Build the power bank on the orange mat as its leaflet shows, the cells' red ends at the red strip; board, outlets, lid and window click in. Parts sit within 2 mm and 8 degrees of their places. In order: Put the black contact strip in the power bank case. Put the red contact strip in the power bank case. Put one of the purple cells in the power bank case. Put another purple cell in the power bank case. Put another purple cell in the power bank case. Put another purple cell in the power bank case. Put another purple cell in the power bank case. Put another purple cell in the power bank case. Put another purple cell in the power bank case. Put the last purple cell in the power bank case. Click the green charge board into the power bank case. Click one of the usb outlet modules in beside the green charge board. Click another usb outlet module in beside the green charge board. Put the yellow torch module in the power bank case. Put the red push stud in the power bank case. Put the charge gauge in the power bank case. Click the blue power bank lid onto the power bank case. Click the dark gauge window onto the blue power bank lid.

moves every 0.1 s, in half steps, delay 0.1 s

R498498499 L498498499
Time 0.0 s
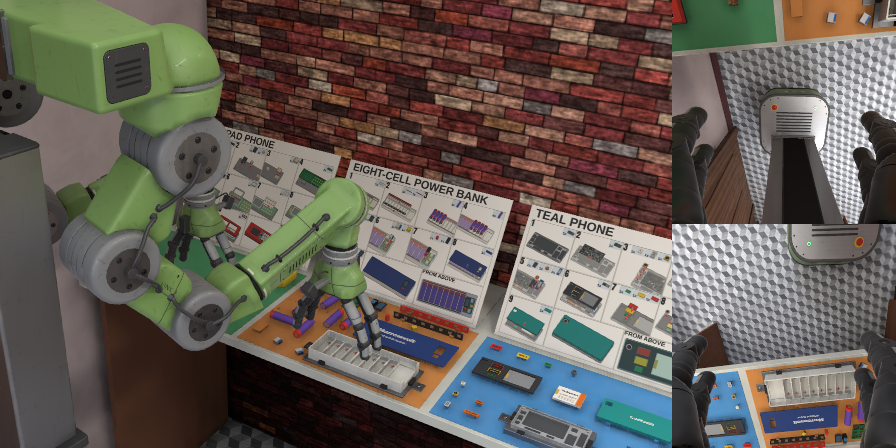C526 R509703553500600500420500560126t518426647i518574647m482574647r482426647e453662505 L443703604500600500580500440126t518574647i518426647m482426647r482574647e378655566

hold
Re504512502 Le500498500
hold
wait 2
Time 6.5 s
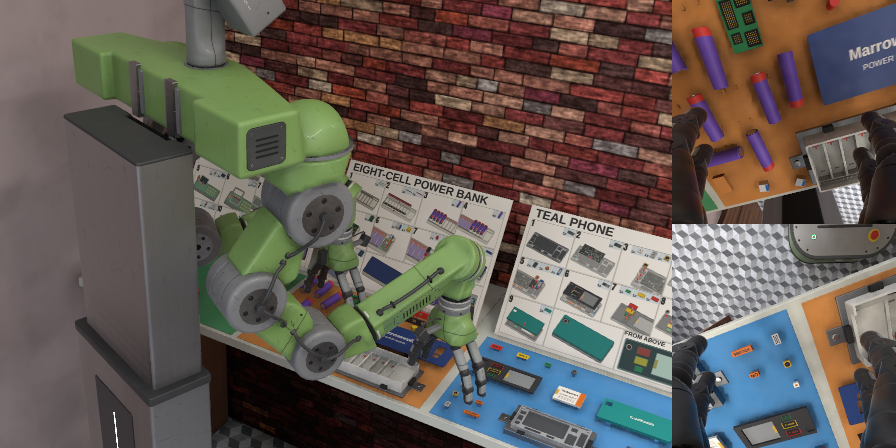C526 R562736570500600500434500575126t518428647i518572647m482572647r482428647e498696535 L510736635500600500564500423126t518574647i518426647m482426647r482574647e438688612

R503504535500470500500t500510500i500489500m500489500r500511500 L494494535500488500500
R504506542500466500500t500508500i500489500m500489500r500511500 L490490548500482500500
R504504546501462498500t500506500i500489500m500489500r500511500 L485490557500480500500
R503502548501462498500t500505500i500489500m500489500r500511500 L480490564500478500500
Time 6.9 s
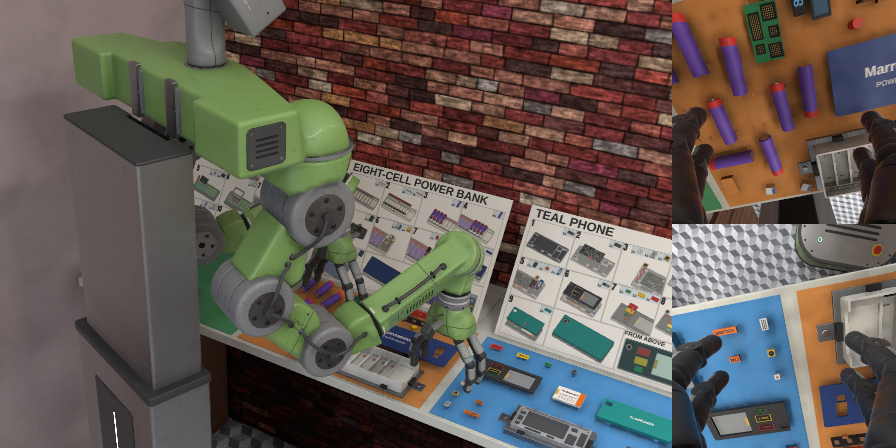C526 R563737577500600499419500559100t518441647i518558647m482558647r482442647e502696538 L508734643500600499572500430126t518574647i518426647m482426647r482574647e439687613

R503500548503462499500t500505500i500489500m500489500r500511500 L476488566502476501500
R505498545502462501500t500507500i500489496m500489496r500511496 L474488567503476499500
R503496539500462500500t500508500i500489492m500489492r500511492 L470490565503476499500
R504494538501462498500t500509499i500488486m500488486r500512486 L466490566500476500500
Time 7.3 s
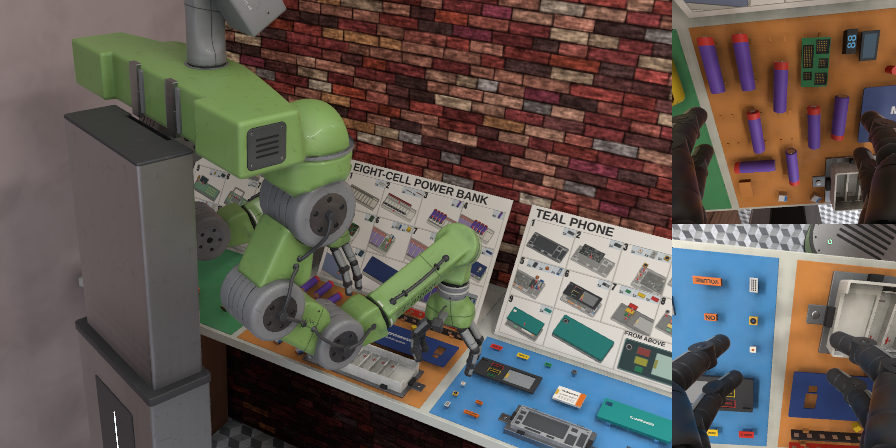C526 R565737587499600499406500535078t518449647i518543645m482543645r482457645e506695543 L504732657500600500582499443126t518574647i518426647m482426647r482574647e441686616

R504496538503462499500t500509496i500489487m500489487r500511487 L462490564502476501500
R503494539502462501500t500509492i500490491m500490491r500511491 L457492559502476501500
R502494541500462500500t500509489i500490496m500490496r500510496 L456492558502476501500
R504494542501462498500t500512487i500490499m500490499r500510499 L452490557500476500500
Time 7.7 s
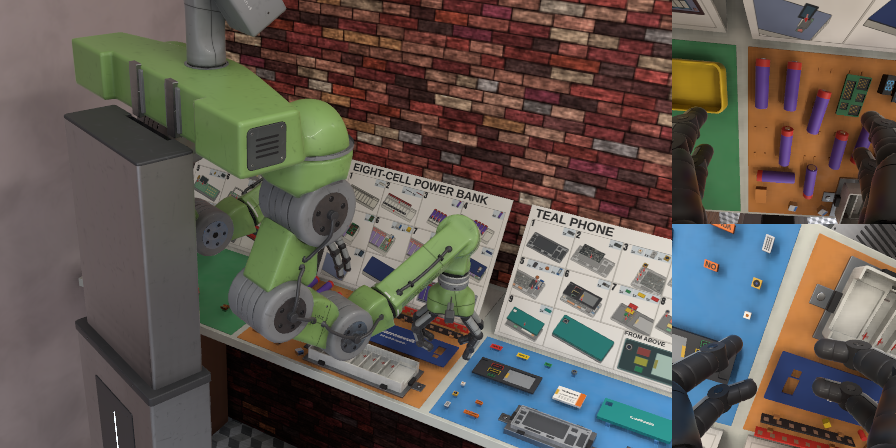C526 R565737594499600500401499511055t518459643i518530631m482530631r482470631e509694546 L497731668500600500590500456126t518574647i518426647m482426647r482574647e441686618

R506494543501462498500t500510491i500488500m500488500r500512500 L450492556500476500500
R504492542502462501500t500508495i500489500m500489500r500510500 L445494553502476501500
R504492542502462501500t500506499i500495500m500495500r500505500 L442494550502476501500
R504494542503462499500t500505500i500496500m500496500r500504500 L439492546502476501500
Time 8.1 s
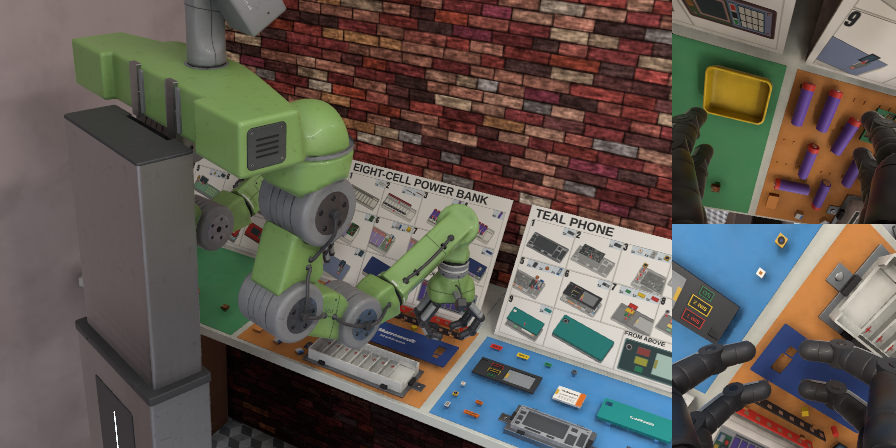C526 R567735604499600500402499480027t518473630i518516631m482516631r482484630e514690553 L485729682501600499597499475126t518574647i518426647m482426647r482574647e440684622

R502496541501462498500t500507500 L439492543502476501500e497506516
R504500538500464500500t500506500 L435494542501476503500
R504502538500462500500t500506500 L432496538499476502500
R505504540503462499500t500506500 L431494535500474500500
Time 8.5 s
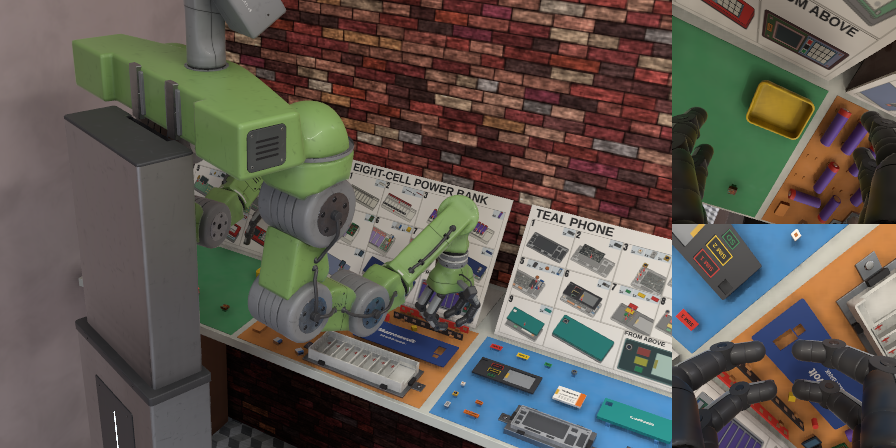C526 R567735612500600499409499458018t518480630i518514631m482514631r482486631e517689557 L474728690500600500599500490126t518574647i518426647m482426647r482574647e439685624

R504508542503462499500t500501499i500498499m500498499r500502499 L430496530502476501500
R503516544502462501500t500504498i500493497m500493497r500507497e513478529 L428496525502476501500e494502504
R505524545500464500500t500501500i500499500m500499500r500501500e514486531 L427496522501476503500e489500508
R505530545501464498500t500504499i500496498m500496498r500504498e514496531 L428498520501476503500e489498508
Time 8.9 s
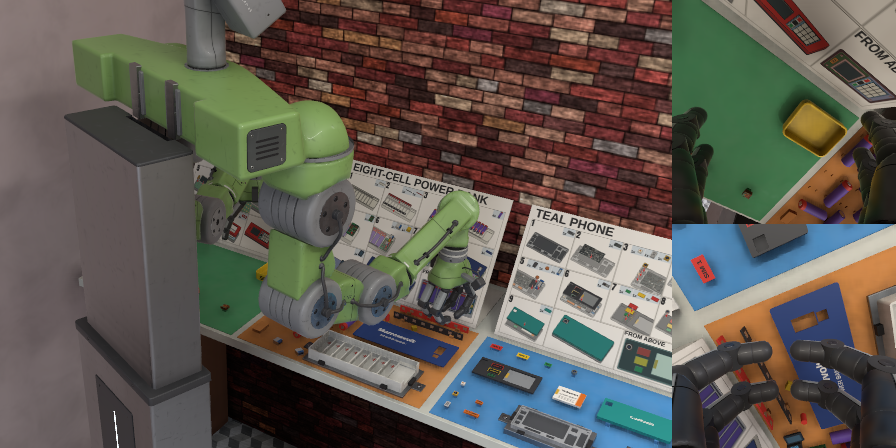C526 R569738622499600499427499432009t518485629i518510629m482510629r482490629e521685565 L458727697501600500600499510126t518574647i518426647m482426647r482574647e436685626

R503532539503466499500t500501502i500504502m500504502r500496502 L432500516499478502500
R505526531503472499500t500500501 L442498509500482500500
R502522523503478499500 L453496506502486501500
R502514514503484499500 L466498501502490501500
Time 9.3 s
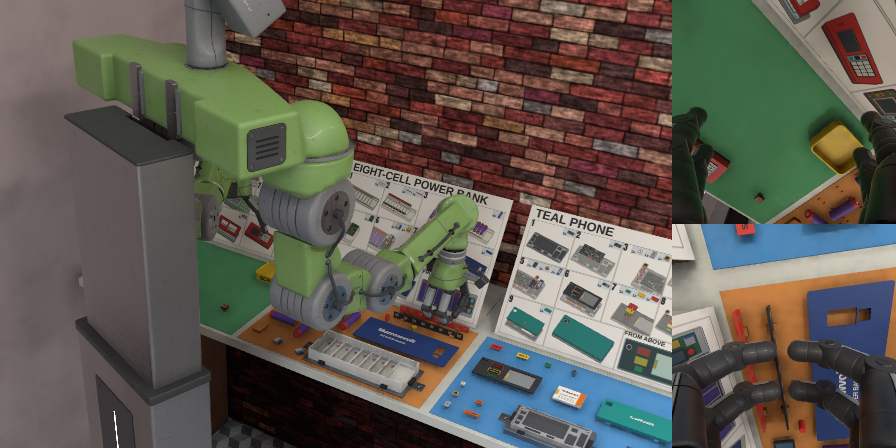C526 R570744631499600499444499417010t518487631i518512630m482512630r482488630e523686570 L445727701501600499597499524126t518574647i518426647m482426647r482574647e434685627

R501508507503490499500r500499500 L479498498501494503500
L490498497499496502500
R500500500
hold
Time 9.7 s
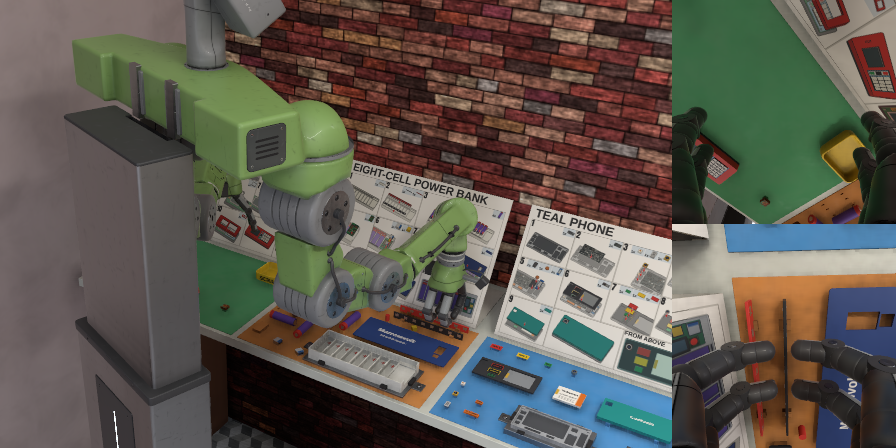C526 R570746632499600500449500414011t518486631i518513631m482513631r482486631e523686571 L441727701500600500596500528126t518574647i518426647m482426647r482574647e434685627

R501500498500500500500
hold
hold
R499498497
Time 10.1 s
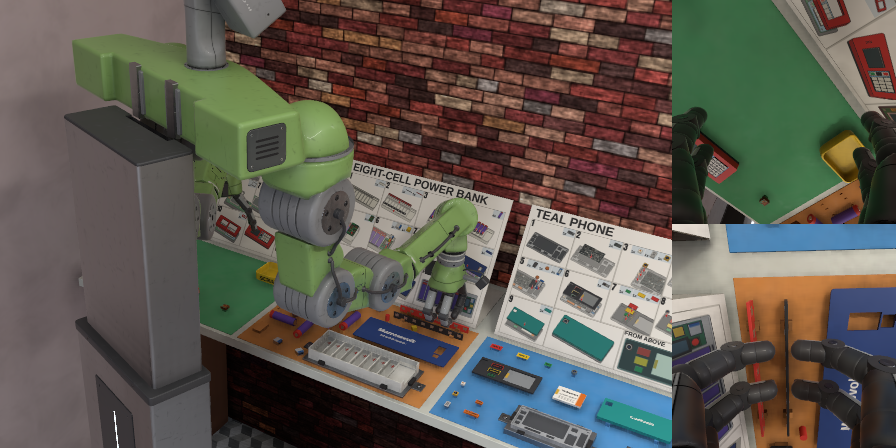C526 R570746633500600500449500414011t518486631i518513631m482513631r482486631e523686571 L441727701500600500596500529126t518574647i518426647m482426647r482574647e434684627

hold
R498498495
R498496495 L500498496
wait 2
L499498497
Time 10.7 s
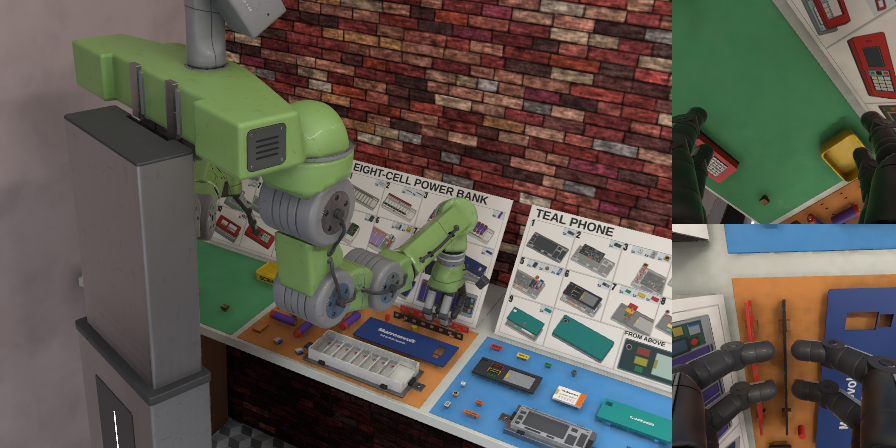C526 R570746632500600500449500414011t518486631i518513631m482513631r482486631e523686571 L441727701500600500596500528126t518574647i518426647m482426647r482574647e434684627

hold
R499508497
R499522497
R499530497
R499526497501500498500
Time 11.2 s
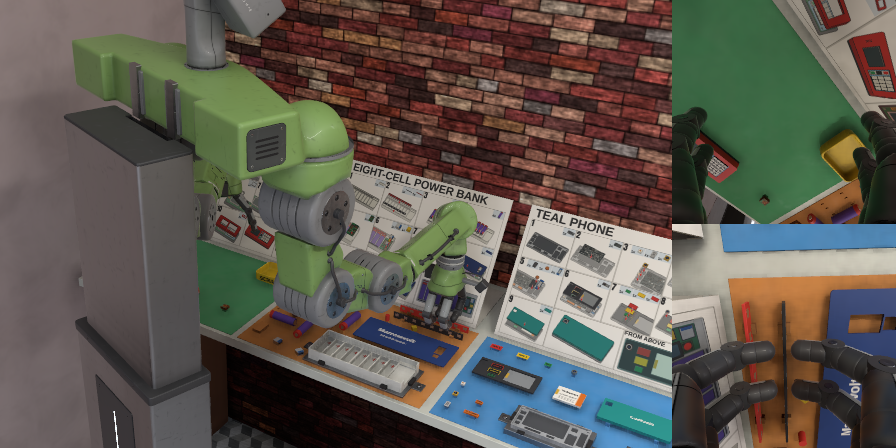C526 R570750632499600500449500414011t518486631i518513631m482513631r482486631e523687571 L441727701500600500596500528126t518574647i518426647m482426647r482574647e434684627

R497518496
hold
hold
hold
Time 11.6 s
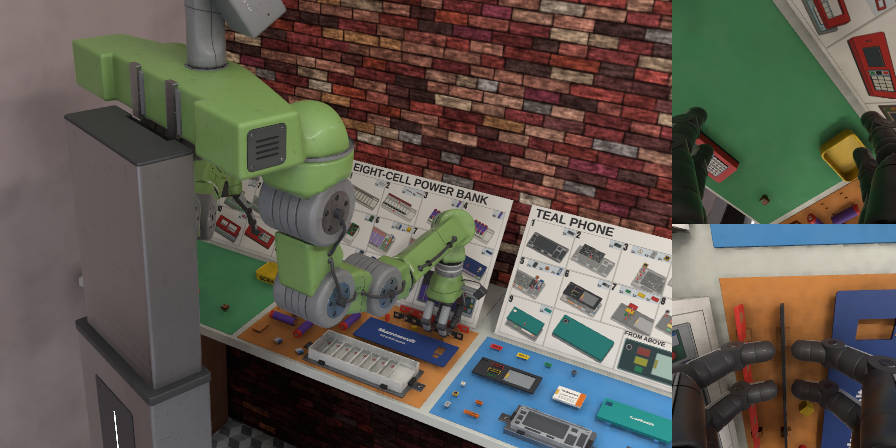C526 R570752632500600500449500414011t518486631i518513631m482513631r482486631e523688570 L441727701500600500596500528126t518574647i518426647m482426647r482574647e434684627

Rt500505500i500495500m500495500r500505500
hold
Rt500505500i500495500m500495500r500505500
Rt500504500i500495500m500495500r500505500
Rt500503500i500495500m500495500r500505500
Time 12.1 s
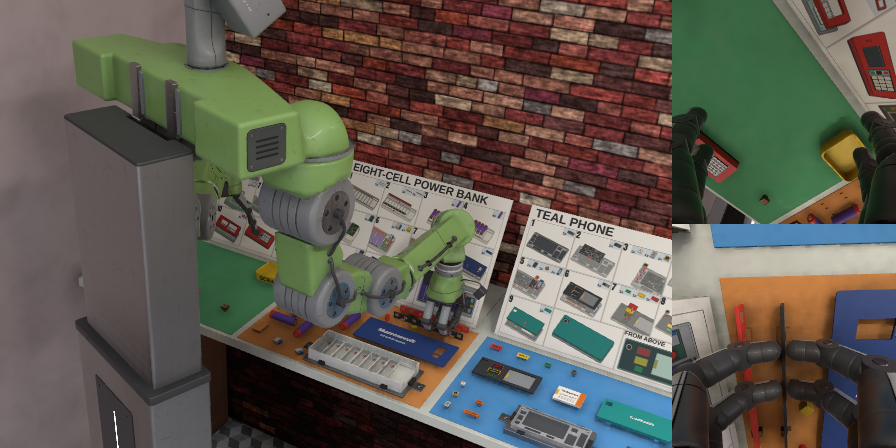C526 R570752632500600500449500414001t518491630i518509631m482509631r482491631e523688570 L441727701500600499596500528126t518574647i518426647m482426647r482574647e434684627

Rt500504500
Rt500500499i500498498m500498498r500502498
Rt500502498i500495496m500495496r500506496
Rt500502497i500494495m500494495r500506495
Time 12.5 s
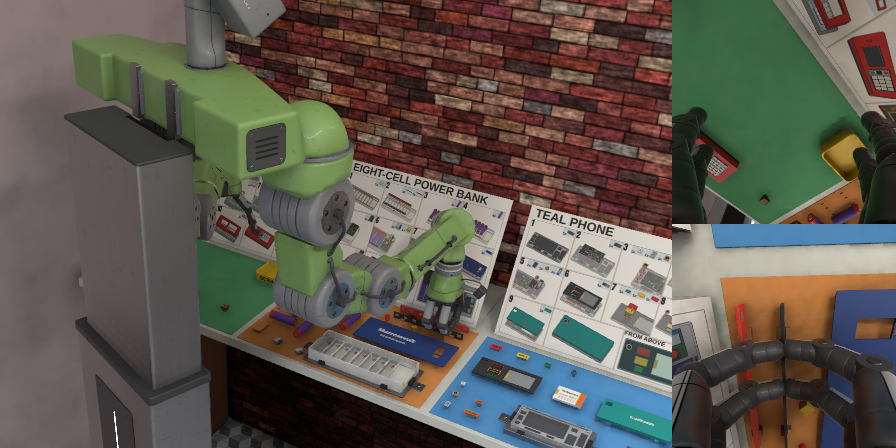C526 R570752632500600500449500414000t518493631i518507632m482507632r482493632e523688570 L441727701500600500596500528126t518574647i518426647m482426647r482574647e434684627

R501500498t500503497i500493495m500493495r500507495
Rt500504497m500492495r500508495
R498492495i500492495
R492478489
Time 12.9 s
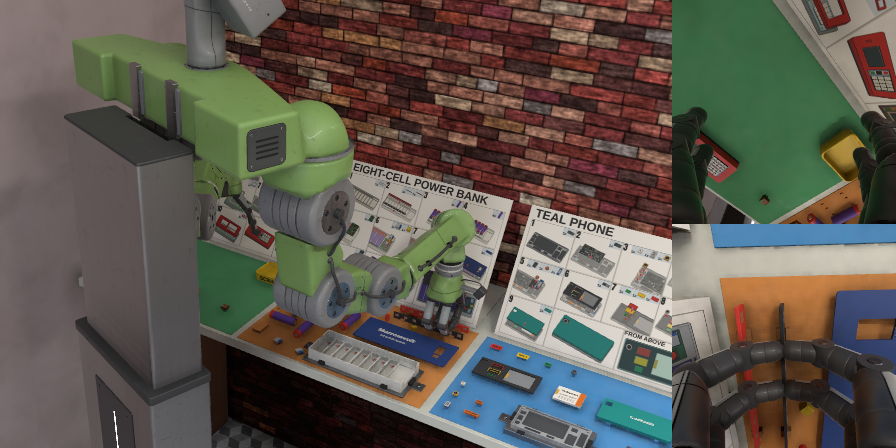C526 R570752632500600500449500414000t518493630i518506631m482507631r482493631e523688570 L441727701500600500596500528126t518574647i518426647m482426647r482574647e434684627

R477464478
R456456458
R436458440
R424468429
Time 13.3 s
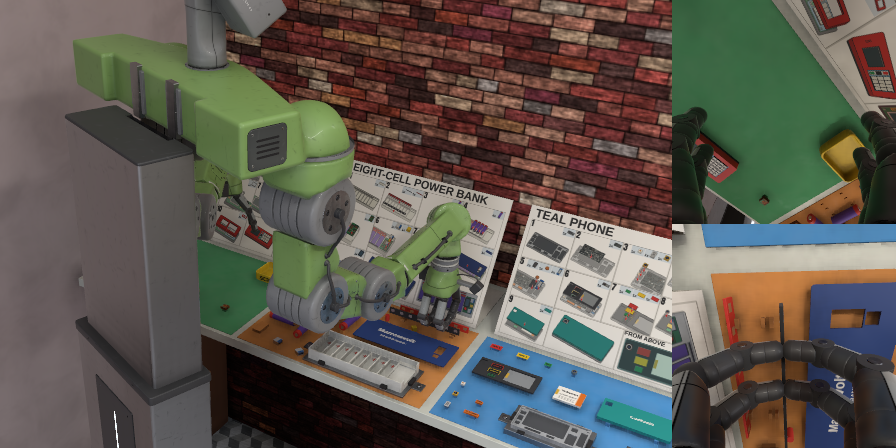C526 R564745626501600501449501414000t518493630i518506631m482507631r482493631e515689562 L441727701500600499596500528126t518574647i518426647m482426647r482574647e434684627

R419482424
R417492424
R417498424496500503500
R417502424
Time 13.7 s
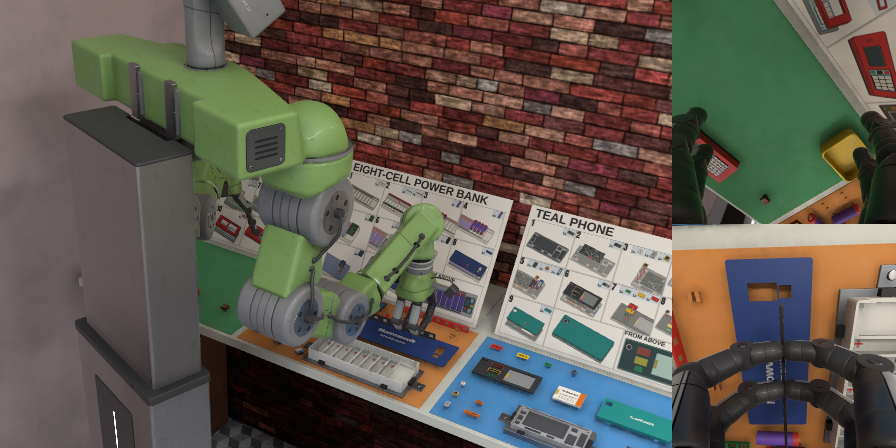C526 R549741613501600501449502414000t518493630i518506631m482507631r482493631e506691549 L441727701500600499596500529126t518574647i518426647m482426647r482574647e434684627

R419504424
R424506429
R433508436
R443508448
